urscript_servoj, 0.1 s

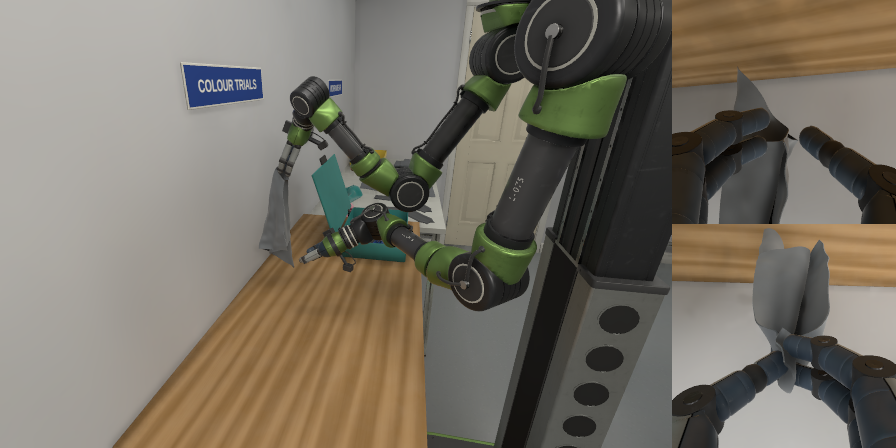R joints -11 26 113 -48 -110 -106, 624 -201 1253, 41 1 -91, -11 99 -4, 0, tips 0 -5 141, 12 8 144, -12 7 144. L joints -51 6 88 -62 -76 -35, 540 -117 1024, 74 -34 -57, 42 91 0, 22, tips 0 20 145, 12 -19 147, -12 -19 146. Torso joints 799. Base. Camera 283 736 1494, 19 -90 -38, -98 -20 0
servoj([-0.1980, 0.4534, 1.9760, -0.8338, -1.9232, -1.8465]) # right
rq_move(255) # right
set_thumb([0.000, -0.005, 0.141]) # right
set_index([0.012, 0.008, 0.144]) # right
set_middle([-0.012, 0.007, 0.144]) # right
servoj([-0.8931, 0.0974, 1.5295, -1.0832, -1.3188, -0.6116]) # left
rq_move(210) # left
set_thumb([0.000, 0.020, 0.145]) # left
set_index([0.012, -0.019, 0.147]) # left
set_middle([-0.012, -0.019, 0.146]) # left
set_torso([0.799])
set_base([0.000, 0.000, 0.0000])

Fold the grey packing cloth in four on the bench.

set_thumb([0.000, 0.007, 0.135]) # right
set_index([0.012, -0.002, 0.140]) # right
set_middle([-0.012, -0.002, 0.140]) # right
servoj([-0.8697, 0.1566, 1.4890, -1.0789, -1.3306, -0.6282]) # left
rq_move(206) # left
set_thumb([0.000, 0.021, 0.146]) # left
set_index([0.012, -0.020, 0.147]) # left
set_middle([-0.012, -0.020, 0.147]) # left
set_base([0.000, 0.000, 0.0001])
